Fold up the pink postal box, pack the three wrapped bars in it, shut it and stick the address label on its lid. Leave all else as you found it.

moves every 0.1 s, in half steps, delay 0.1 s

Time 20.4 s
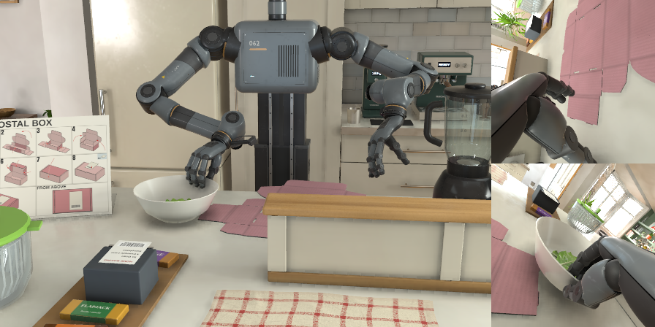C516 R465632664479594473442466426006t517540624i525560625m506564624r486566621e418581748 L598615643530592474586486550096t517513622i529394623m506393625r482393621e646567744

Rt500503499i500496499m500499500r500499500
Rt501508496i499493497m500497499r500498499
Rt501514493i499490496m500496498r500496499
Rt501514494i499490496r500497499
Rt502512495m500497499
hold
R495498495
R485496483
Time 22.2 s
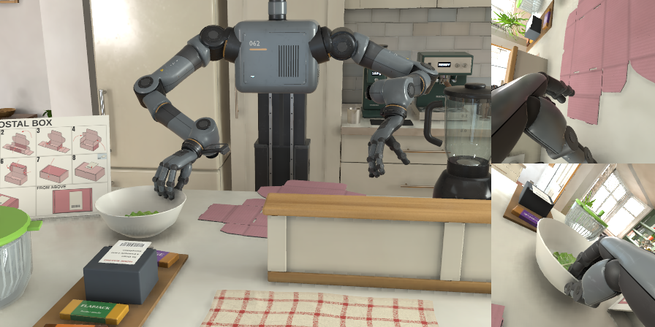C516 R442632635479594473442466426000t517543622i524557624m506561623r486564620e417574739 L598615643530592474586486550096t517513622i529394623m506393625r482393621e646567744

R442498467
R440500473
R438498476
R437498478
R437498480e490484498
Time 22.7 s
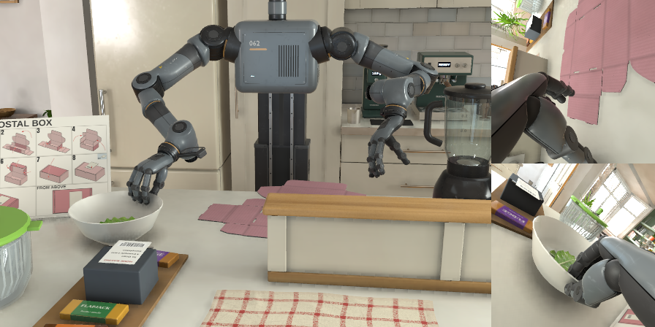C516 R426632627479594473442466426000t516542622i524556624m506562623r486566621e416571739 L598615643530592474586486550096t517513622i529394623m506393625r482393621e646567744

R437498480t503514494i499494498
R452500486
R478502495
hold
Rt504514495
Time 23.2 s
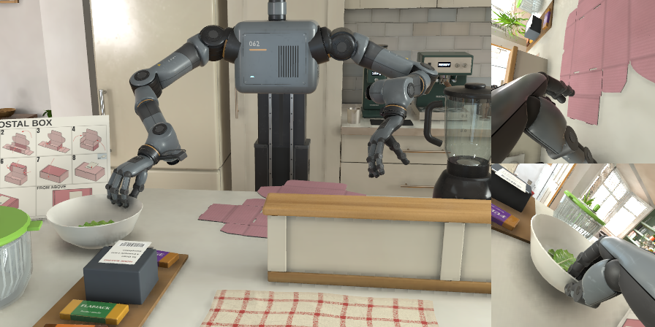C516 R416633624479594473442466426000t516543622i524556624m506562624r486567621e415569738 L598615643530592474586486550096t517513622i529394623m506393625r482393621e646568744

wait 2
Rt502510496i500495498m500498499r500497499
Rt501503499i500499500m500499500r500499500
Rt500499500i500501500m500501500r500501500
Rt500499500i500502500m500502500r500502500
Rt500498500i500502500m500502500r500502500
Rt500498500i500503500m500503500r500503500
R500500500t500491500i501506500m500506500r499506500
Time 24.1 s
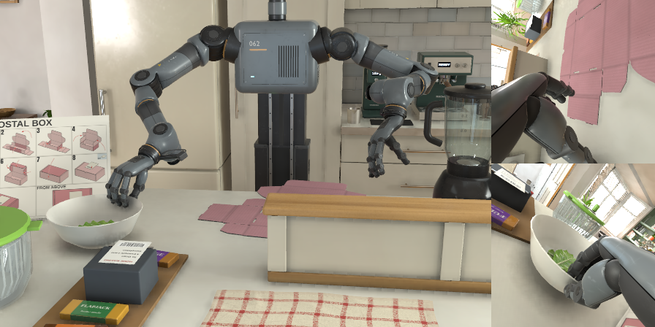C516 R416632624479594473442466427005t516540623i525559624m506564624r485569621e415569738 L598615643530592474586486550096t517513622i529394623m506393625r482393621e646568744

Rt500484500i501512500m500512500r499511500
Rt500479501i502517501m500516501r499512500
Rt500478501i502519501m500519501r498517500
Rt500479500i502519500m500519500r498517500
Rt500480500i502518500m500519500r498517499
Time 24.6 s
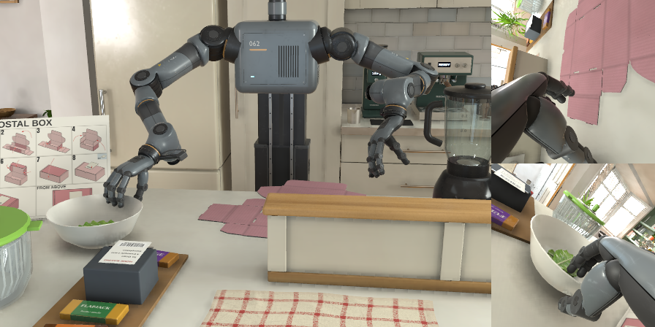C516 R416632624479594473442466427060t516511624i527584625m506590625r483592622e415569738 L598615643530592474586486550096t517513622i529394623m506393625r482393621e646568744

Rt500480500i502516500m500519500r499515499
Rt501482499i501514500m500514500
Rt501486498i501510500r499506500
Ri501507499r500505500
Ri501505499m500501500
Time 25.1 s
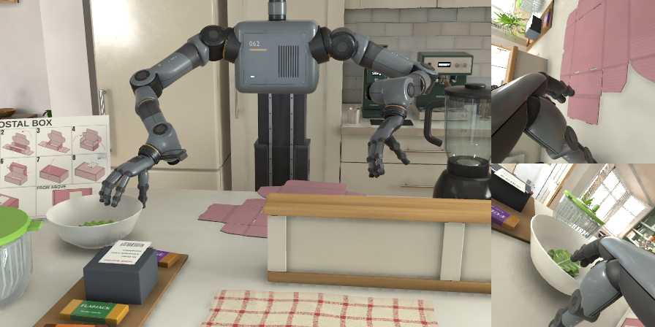C516 R416632624479594473442466426096t517489622i529603625m506606625r482605621e415569738 L598615643530592474586486550096t517513622i529394623m506393625r482393621e646568744

Rm500501500r500502500
hold
hold
R502494502
R505476507
R514458513
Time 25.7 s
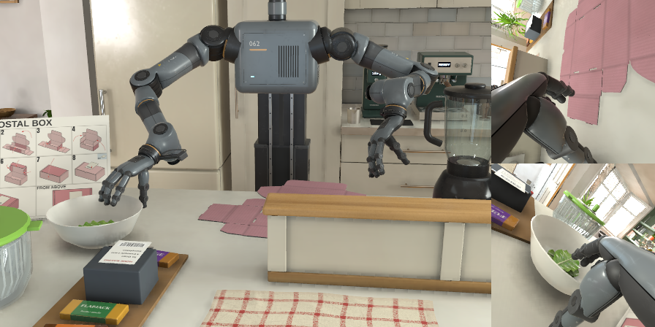C516 R417631625479594473442466427096t517487622i529606623m506607625r482607621e414568739 L598615643530592474585486550096t517513622i529394623m506393625r482393621e646568744

R533448519
R550448523502498500500
R563460520507488504500e490478500
R566476516512478509500
R559492511516472510500
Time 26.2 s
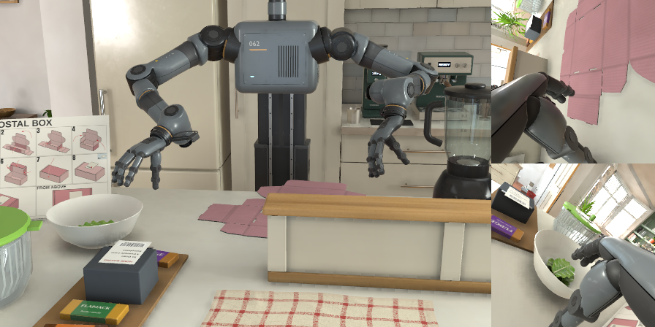C516 R429619630478594475447467422096t517487622i529606623m506607625r482607621e411563740 L598615643530592474585486550096t517513622i529394623m506393625r482393621e646568744

R550500507518470510500
R546502506516470510500
R545502508516468510500
R545502508516468510500
R546502506516470510500
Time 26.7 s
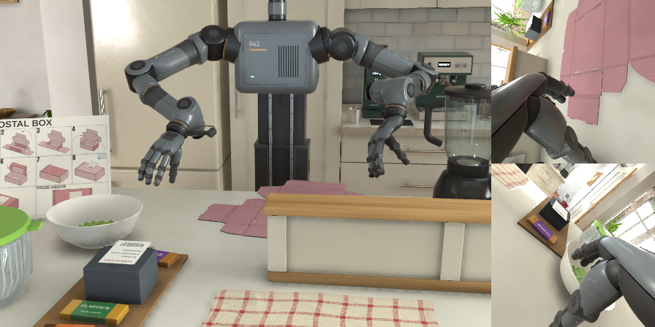C516 R442619632475595483475477406096t517487622i529606623m506607625r482607621e411560738 L598615643530592474586486550096t517513622i529394623m506393625r482393621e646568744

R546502506518470510500e507482479
R548502506518470510500e507478477 L500506500
R548500506516470510500 L500530500
R545502508516470510500 L500554500
R545502508516470510500 L500564500
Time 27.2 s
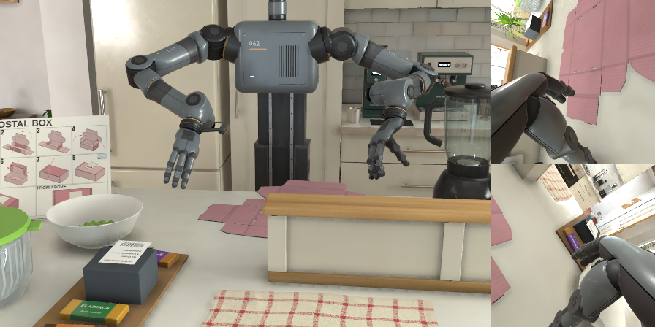C516 R456620635469595491508494401096t517487622i529606623m506607625r482607621e413556732 L598622643530592474585486550096t517513622i529394623m506393625r482393621e645570744

R546502506516470510500 L500564500
R546502506516470510500 L498564500
R546508506516470510500 L500558500
R541532507515474507500 L500534500
R532554505511480506500
